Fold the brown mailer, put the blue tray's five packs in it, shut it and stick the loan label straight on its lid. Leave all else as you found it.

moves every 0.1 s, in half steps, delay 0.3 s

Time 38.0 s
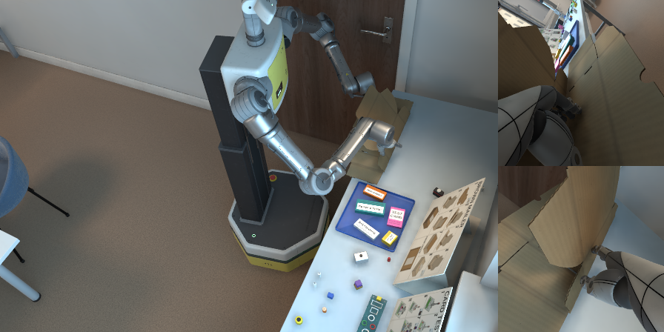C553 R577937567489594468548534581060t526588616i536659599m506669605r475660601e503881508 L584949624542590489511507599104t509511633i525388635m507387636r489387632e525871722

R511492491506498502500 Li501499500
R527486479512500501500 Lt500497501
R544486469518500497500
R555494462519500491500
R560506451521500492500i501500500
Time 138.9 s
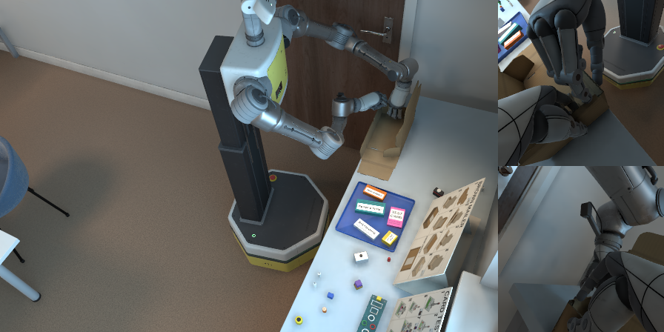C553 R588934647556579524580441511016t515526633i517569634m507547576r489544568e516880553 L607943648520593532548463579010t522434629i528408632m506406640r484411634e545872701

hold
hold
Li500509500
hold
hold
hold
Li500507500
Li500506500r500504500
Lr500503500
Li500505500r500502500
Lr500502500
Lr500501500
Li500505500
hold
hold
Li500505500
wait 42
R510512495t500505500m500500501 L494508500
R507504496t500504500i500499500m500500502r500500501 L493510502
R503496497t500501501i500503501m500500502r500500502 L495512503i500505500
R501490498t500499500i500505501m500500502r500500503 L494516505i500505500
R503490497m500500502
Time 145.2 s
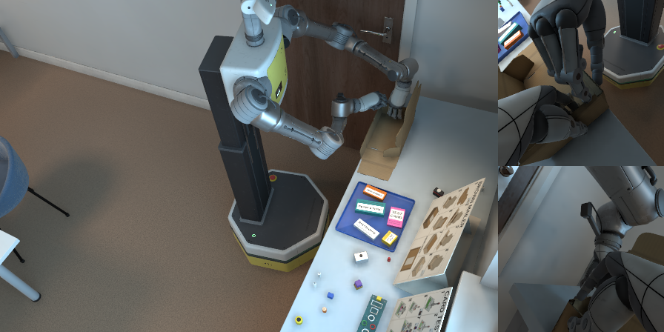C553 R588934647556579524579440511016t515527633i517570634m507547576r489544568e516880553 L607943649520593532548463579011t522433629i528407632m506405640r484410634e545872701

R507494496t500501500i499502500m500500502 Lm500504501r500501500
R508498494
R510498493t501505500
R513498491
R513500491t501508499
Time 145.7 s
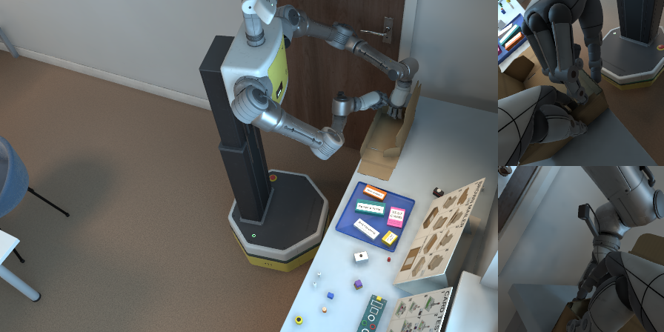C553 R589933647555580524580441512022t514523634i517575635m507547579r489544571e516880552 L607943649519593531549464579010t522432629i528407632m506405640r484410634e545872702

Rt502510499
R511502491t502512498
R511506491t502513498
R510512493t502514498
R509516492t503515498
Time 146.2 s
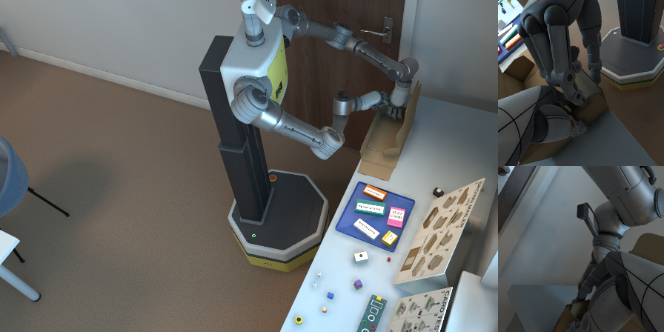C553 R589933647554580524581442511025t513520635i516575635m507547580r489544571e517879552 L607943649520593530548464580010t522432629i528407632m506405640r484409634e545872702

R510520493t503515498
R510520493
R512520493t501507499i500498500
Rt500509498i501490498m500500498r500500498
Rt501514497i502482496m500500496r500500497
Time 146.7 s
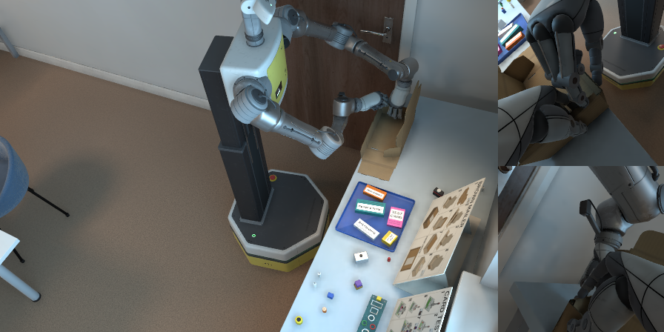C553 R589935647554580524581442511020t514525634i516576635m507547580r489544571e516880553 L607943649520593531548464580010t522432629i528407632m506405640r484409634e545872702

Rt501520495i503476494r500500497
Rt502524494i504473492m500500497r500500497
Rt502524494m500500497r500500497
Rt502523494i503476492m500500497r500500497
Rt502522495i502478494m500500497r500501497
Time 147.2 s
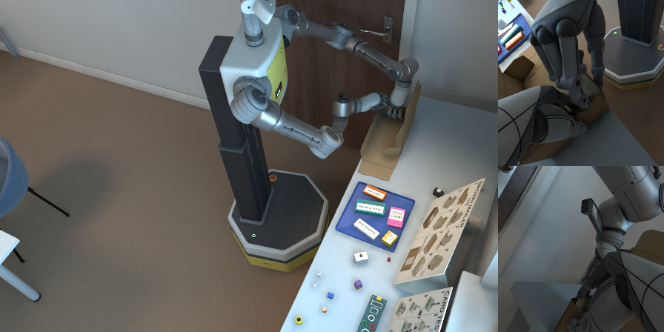C553 R589936647555580524580441512020t514525633i517576635m507547576r489544568e515880554 L607943649520593530548464580010t522432629i528407632m506405640r484409634e545872702

R510512488t502521495i501479494m500500497r500501497
Rt502520495i501480494m500500497r500501497
Rt501519496i501481495m500500497r500501497
Rt501518496m500501497
R510510488t501517496i501483495r500501499
R505504491t501515497i501484496m500501499r500501499
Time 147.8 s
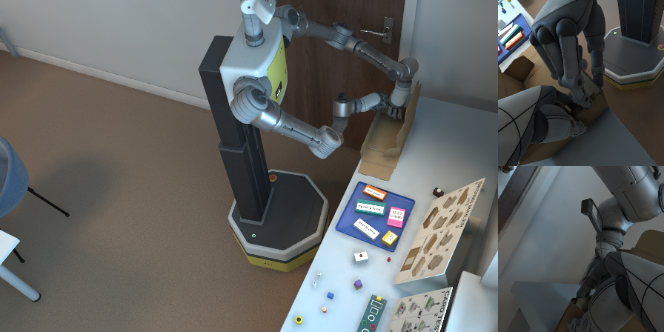C553 R589936647555580525580441512019t515525633i518574635m507547571r489545563e515880554 L607943649520593530548464580010t522432629i528407632m506405640r484409634e545872702

R500498492t501514497i501485496
R496490493t501514497i500486496
R492486493t501513498i500487497
R493490490t500511498i500490498
R498500487t500506499i500495499
R506508487t499501500i500503501r500500501
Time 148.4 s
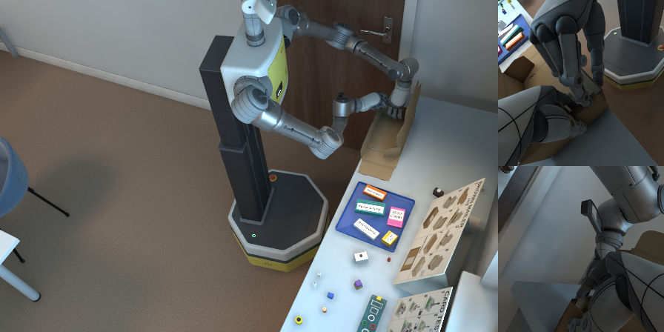C553 R589935647555580524580442512018t515526634i518572635m507548568r489546560e515880553 L607943649519593530549464580010t522432628i528406632m506405640r484410634e545872702

R510516488t499500500i500504501m500500501
R512522489t499498500i499504501m500499503r500499502
R512526489i499503501m500499504r500499503e504496509 Li500506500
R514530489t499498500i499503501m500499504r500499504
R515532490m500500504r500499504 L493514502
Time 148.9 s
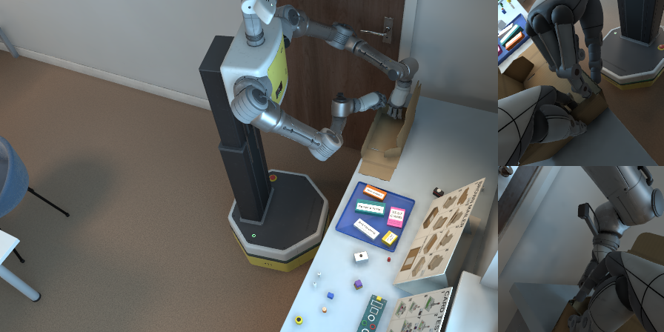C553 R588934646555580524580441511014t515529634i518568634m507548568r489546561e515881552 L607943649520593530548464580010t522432628i528407632m506405640r484410634e545872702

Rt500501500i500497500 L493506502
Rt500504499i500493499m500500501 L493496502
Rt500504499 L493490502
Rt500504499 L493486502r500502500
Rt500504500m500500501 L494482500
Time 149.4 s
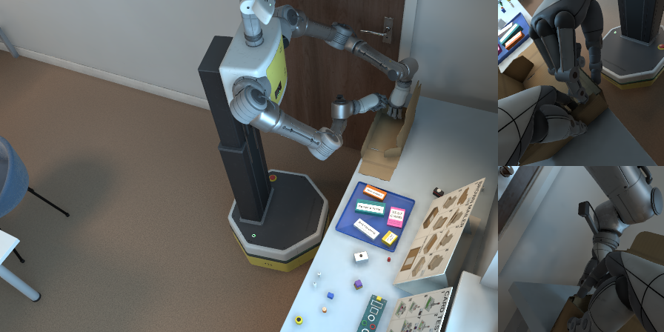C553 R588935646557578525578439511019t515526633i517576635m507547574r489545566e515880552 L607943649520593531548463580010t522432628i528407632m505405640r483410634e545872701

Rt500504500r500500501 L496480499
Rt500504500 L497480497
Rt500503500m500500501 L497480497r501502500
L497480497
L497480495
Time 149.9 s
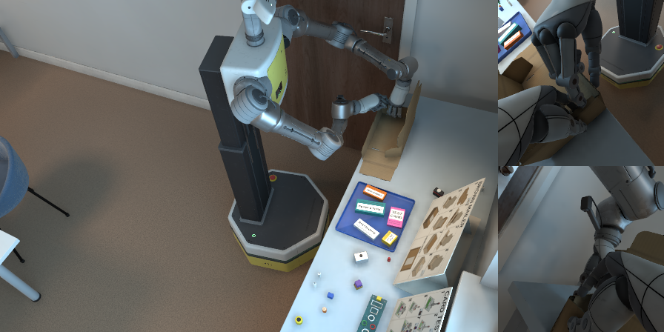C553 R589936646557578525578439511019t515528633i516579635m507547575r489544567e515881552 L607941650520592533548461579010t522430628i528405632m506403641r483409634e545871703

L497482495r500502500
R506522493
hold
hold
hold
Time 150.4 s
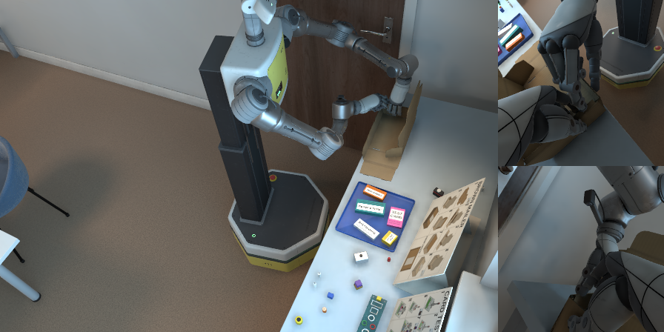C553 R589936646557578524578439511019t515529633i516580635m507547576r489545567e515880552 L607938650520592533548461579010t522430628i528405632m506403641r484409634e545870704

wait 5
L506496502493498504500t504483489
L512498508488496507500t504482488i500501500m500499500r500496500
L518500511485496508500t504483490i502485499m500482498r498483498
L517502513483496510500t503487492i504475496m500472496r497475496
L517504513483496510500i503478495m500470494r496471493
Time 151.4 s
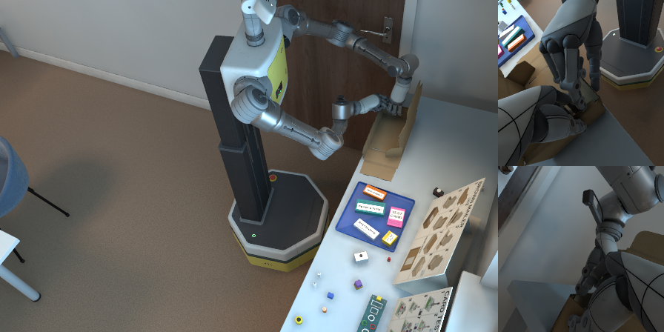C553 R589936645557578524578439511019t515530633i516582635m507547576r489545567e515880553 L608939650518594530548465581009t523428627i528403632m506402641r483407634e545870704

L518506511483496510500t502492494i503480492m500478493r497480494
L518506511485496508500t502492494i502486493
L516506511487496509500t501495496i502491495r500497499
L508504507490496505500t501495495i500499500
L503502503t500498498i499504503
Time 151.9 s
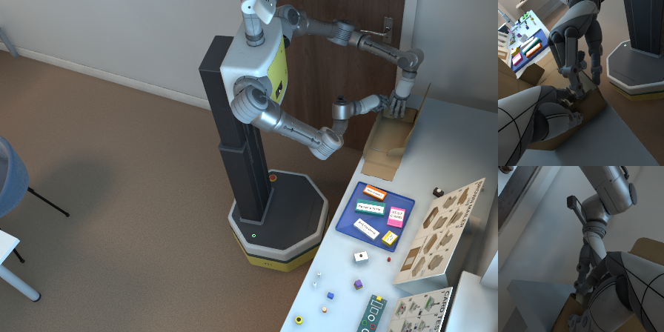C553 R589936645557578524578439511019t515530633i516582636m507547576r489545567e515880553 L612940653510598517548480586031t526415619i533371625m506366634r479373627e547869703

L499500502500500500500t500501501i499505503
Li500504502r500501500
L499500498
Li500502501
hold
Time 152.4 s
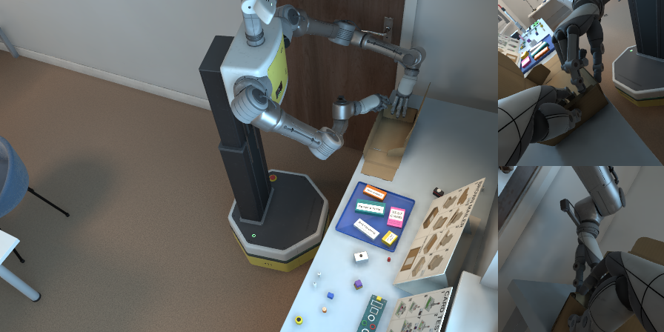C553 R589937645557578524578439512019t515530633i516582636m507547576r489545567e515880553 L613940654506599512547487587029t526412616i533370625m506363632r479371627e548868702

hold
L500500500
hold
L500500500
hold
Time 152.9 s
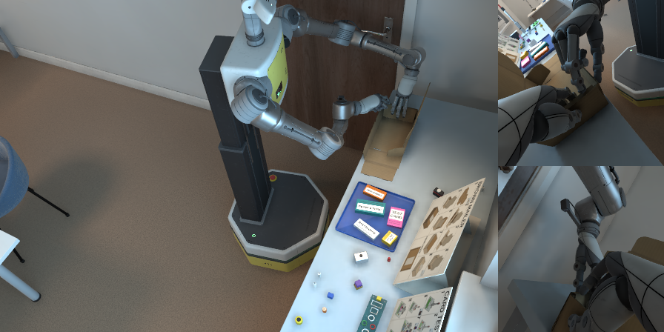C553 R589937645557578524578439512019t515530633i516582636m507547576r489545567e515880553 L613941654506599512547487587028t526412616i533372625m506363632r479372627e548868702

L500500500
Li500502500
L501500498500498500500i500500499m500509504r501509504
R504516495 L499502496500494500500i500501501m500503502r500503502
L497504495500492500500t501498498i499504502m500504502r500503502
L499504498t501497497i499506503m500504502r500505502
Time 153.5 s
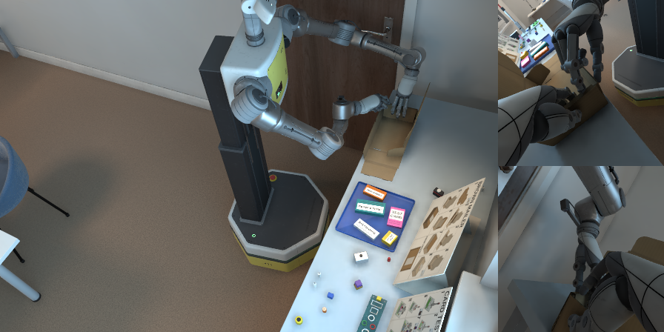C553 R589937645557578524578439512019t515530633i516582636m507547576r489545567e515880553 L613941654506599512547487587028t526412616i533372625m506363632r479372627e548868702

L499504498t501496496i499507503m500507503r501507503
L499506498t501495496i499510504m500510503r501509503
Rt499501500 L499506498t501495495i499507503m500507502
Rt499501500 L501508498i499507502m500505501r501507502
Rt499501500 L501512498t501495495m500504501
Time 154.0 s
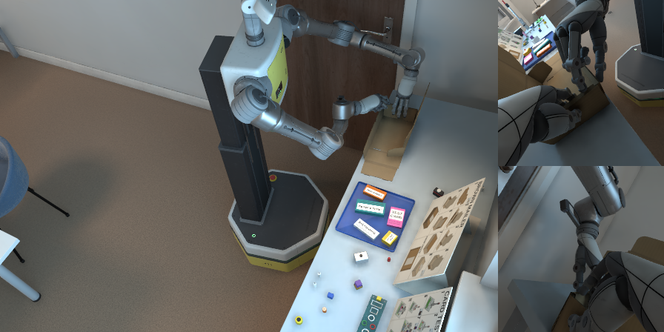C553 R589937645557578524578439512018t515530633i516582635m507547576r489545567e515880553 L613942654506599512544487589020t527411615i532377628m506372637r480378630e547869702

Rt499500499 L500514500t502494494i499509503m500510502r501509502
Rt499500499 L500516500i498509503r501510503
Rt499500500 L500516500t502493493i498510503m500510502r501510503
Rt499500500 L499518502
Rt499500500 Lt502493493
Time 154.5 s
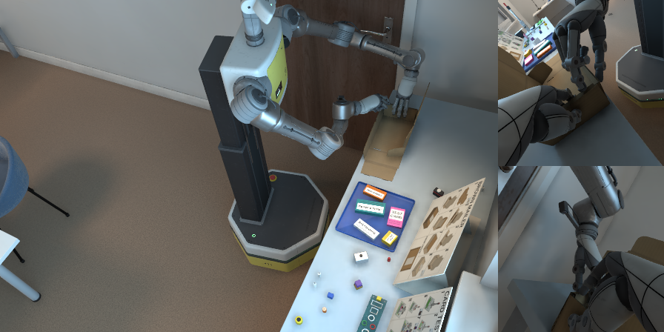C553 R589937645557578524579439512018t515531633i516582635m507547576r489545567e515880553 L613942653505599510544489589016t527411615i532381629m506378638r480382631e548869701

Rt499501500 Li499508503m500509502
Rt499501500 Lt502494494
Rt499500500
Rt499500500
Rt499500500
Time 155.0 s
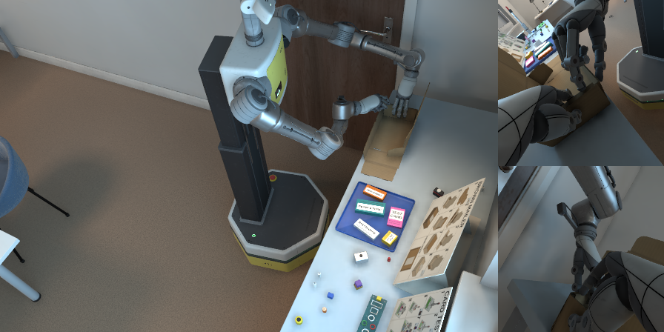C553 R589937645557578524578439511018t515530633i516582635m507547576r489545567e515880553 L613943653505600508545490589015t526412615i531382630m506380638r481383631e548869700

Rt499500500 L501512502i498513503m499514503r501513503
R505514497t499500500 L501508504i498515503m499517503r502516503
R505512497 L501506504i498515503m500520503r502517503
Rt499501500 L502504507i498516503m500520503r502518503
R504512495t499501500 L502502507i498517503m500519502r502518503
Rt499501500 Li498517502m500517501r502517502
Rt499500500 Li498517502m500517501
R498498499500500500500t499500500 L498498499500500500500i498517502
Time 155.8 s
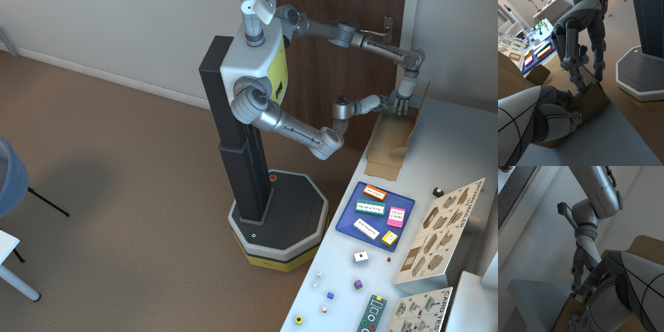C553 R589936645557579524579439512018t515530633i516581635m507547576r489545567e515880553 L613943653505599510545489589006t526413616i530390631m506391641r481395634e548869701

R498498499t499500499 Li498517502m500515500r503513500
Rt499500500 Li499517501m501515500r503512500
Rt499500500 Li499517501r503512500
Rt499500500
Rt499496501i500498500m500500502r500499504 Li499517501r502512500
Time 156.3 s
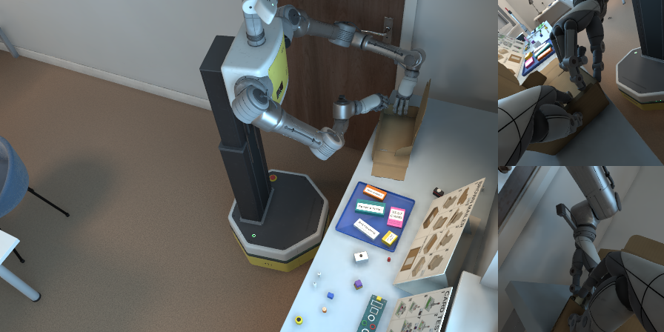C553 R590936645558578524578439511015t515531633i516577635m507547576r489545567e515880552 L613943653504600508546491589004t526416618i529394632m505397642r482401635e548869701

R496508499 L499500502505496497500
R497516497498500506500m500500502 L501502504510494495500
R497520497498500508500i501495500m500500502 L500504506510494495500i499518501m501514499
R499520496t500499500m500500502
Ri502489499 L501508504
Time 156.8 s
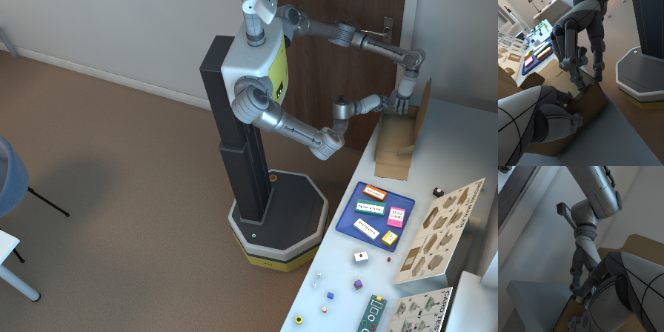C553 R590936645557578524578439511020t515527634i515579636m507547577r489543571e515880552 L613943654505599510545489589004t525417618i529394632m505398642r482403635e547869701

R505520497i501487499 L501512502
R505522497i501485498m500500501 L501516504
R505524497i501483498 L501518504m501513500
Ri502481498 L501520504507498498500r502510500
Ri502479497
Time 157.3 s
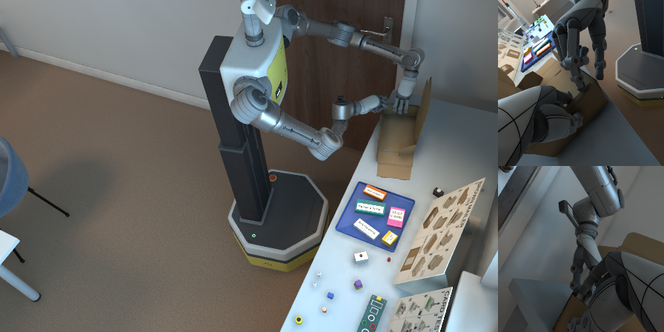C553 R589937645557579524579439512023t515526634i516584636m507547580r489544571e515881553 L613943654506599511543487589005t525417619i528395632m505398641r482404635e547869702

Ri503478496 L501518504i499514501m500515499r502514499
R507522498i503476496
Ri503475495
Ri503474495 Lm501514500
Ri503472494
Ri503471494
Ri503470493
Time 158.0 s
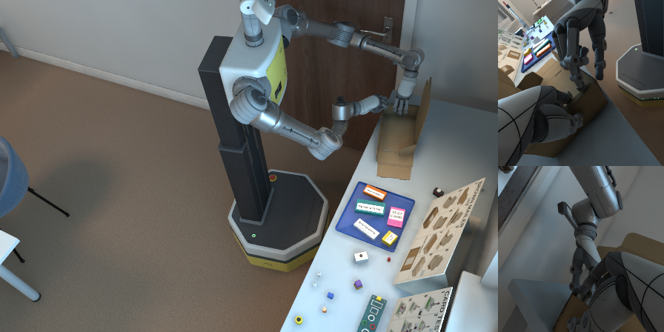C553 R589937645558578524578438511023t515526634i516583636m507547580r489544571e514881553 L613943654506599511544488589004t525418619i528395632m505399641r482405634e548869701

Ri504469493
Ri504467492
Ri505466491
Ri505466491
Ri505466491
Ri504466490
Ri504466490
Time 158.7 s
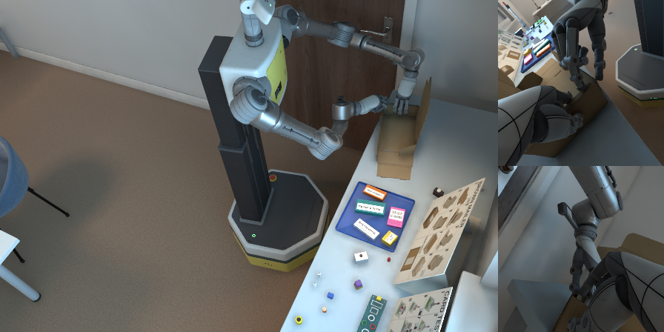C553 R589937645558578524578438511022t515526634i516581636m507547580r489544571e515881553 L613943654506599511544488589004t525418619i528395632m505399641r482405634e548869701

hold
Ri506466490
hold
Ri505465489
hold
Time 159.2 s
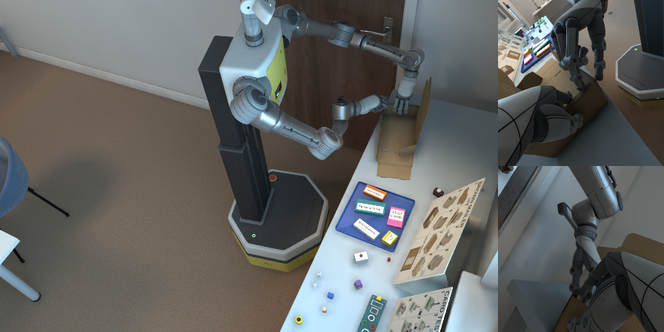C553 R589937645558578524578438512022t515526634i515581636m507547580r489544571e515881553 L613943654506599511544488589004t525418619i528395632m505399641r482405634e548869701

hold
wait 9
Ri504465489
hold
hold
hold
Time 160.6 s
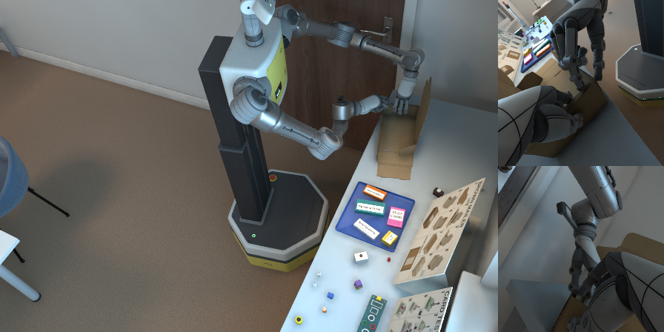C553 R589937645558578524578438511021t515526634i517580636m507547580r489544571e515881553 L613943654506599511544488589004t525418619i528395632m505399641r482405634e547869701

hold
hold
hold
hold
hold
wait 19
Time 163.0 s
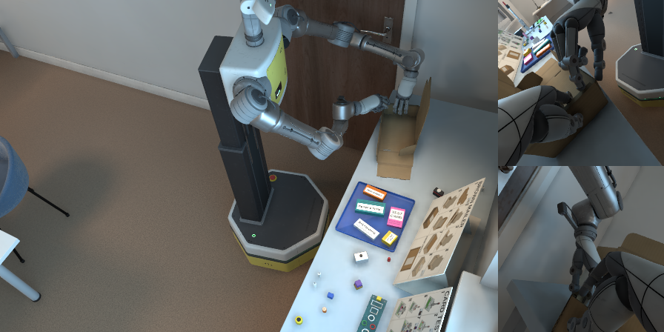C553 R589937645558578524578438512021t515526634i515580636m507547580r489544571e515881553 L613943654506599511544488589004t525418619i528395632m505399641r482405634e547869701

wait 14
R499508498 L501512504507496498500
R497488497 L501508502505496497500i500511501m501511500r502510500
R493458496e514490473 L499506502i500508501m501508500r502507500
R489438488498500506500t500501500i500496499e522482461 L498502501i500507501m500506500r501505500
R489446466493490510500t501504500i497519507 L498502499505498497500i500507501m500505500r501504500
R496474443487480515500t501505500i497524508 Li500506501m500505500r501504500
R499492431485476516500t501506500i498516504e532454411 Lm501505500
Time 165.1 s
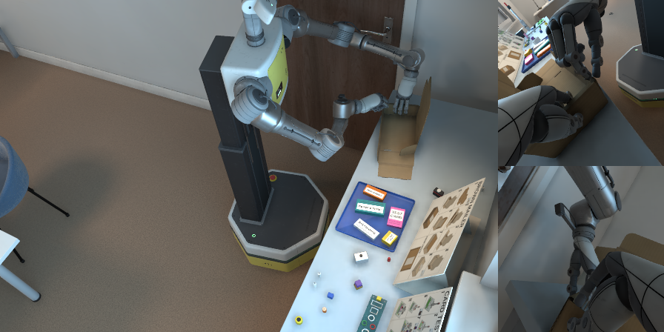C553 R589933645556580524580441512007t515526634i520551628m507547580r489544571e516880550 L613943654506599510544488589005t525418619i529395632m505399641r482405634e547870702

R497498430484474518500t501505500e535446416 Li500506501m501504500r501504500
R497498430484474518500t501505500e536438421
R499498431484474518500t501505500e534432427 L496502499i501505501r501503500
R499498431484474518500e535424437
R499500433484474518500t501504500
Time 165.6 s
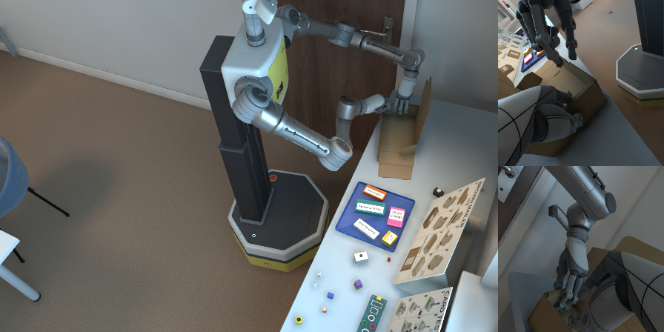C553 R587927632542588523583453530011t516533634i516574635m507547580r489544571e524871530 L613943654506599511543487589006t525417619i529393632m505397641r482403634e547870702

R497504432484474518500 L497502497502498499500i500506501m500504500
R494510434484474520500t501503500
R494514436482474520500t501503500
R493522440484476518500
R489544459490484512500t501503500e507478496
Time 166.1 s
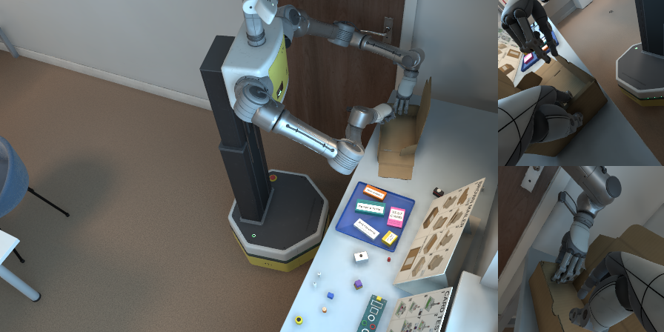C553 R587927614523596517579471554005t517539634i516574635m507547580r489544571e531853513 L613943654506599511543487589006t525416619i529393632m505396641r482402634e547870702

R485562481e490530507 L496502499502500499500
R475548499498504501500t501503500 L497502497502504499500
R466520509500510500500t500501500 L495502494502508499500
R463502514500514500500t500501499i501495499m500500499 L495502494502512499500i500506501
R464500515500518500500t500505498i501490498m500500497r500500497 L496502493502516499500i500505501r500506501
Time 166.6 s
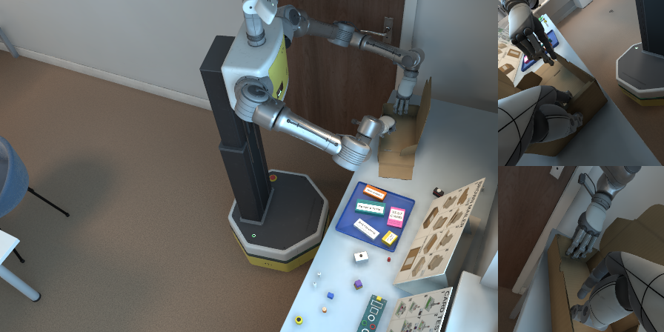C553 R584936602510599509571486569000t517544634i516574635m507547580r489544571e534844509 L613943654507599511543487589006t525416618i529392632m505396640r482402634e546870703

R464500517500520500500t500508497i501487497m500500496 L496502493502518499500
R464500517500520500500t500507497m500500496r500500497 L496504491502518499500
R463498518500520500500t500505498m500500497r500500497 L495504488502518499500m501505501
R463500518499520498500t500505498m500500497r500500497e494526519 L493502488502520499500
R463500518499520498500t500505499m500500497r500500497e494526521 L493502488502518499500
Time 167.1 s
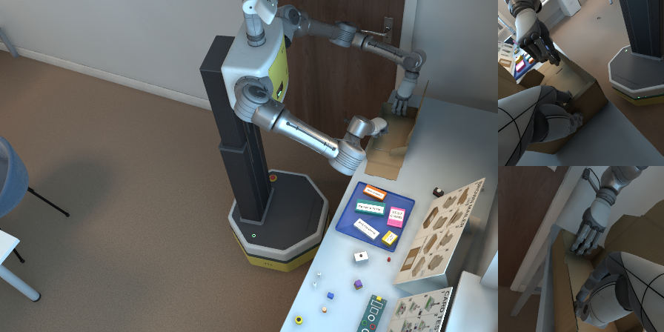C553 R576939605510599508580487559000t519550632i517565634m507547577r489544569e531850510 L613943653508599510554487583006t525416618i529392632m505395640r482401634e549869700

R468500518500520500500t500505499i501495499m500500497r500501497e494524521 L493504488502516499500
R470500516500516500500t500505498m500500497r500501497 L493504488502514499500r501506500
R475500514500512500500t500505498m500500497r500501497 L495502490502512499500t502493494
R486498506498508499500t500506498i501494498m500500497r500501498 L501500496502506501500t502494495i501500500m500497500r500498500
Rt500505498m500501498 L507498504t501496498i502490498m500483497r499485498
